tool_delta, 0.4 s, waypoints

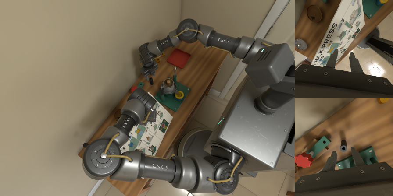R -100 1050 634, 0 100 0, 79 0 61, 44. L -104 861 263, 0 100 0, 99 0 -13, 35. Base. Camera 1993, -10 91 41, 99 11 0

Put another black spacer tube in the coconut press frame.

R500499549 L500499500500500500500 B500500500
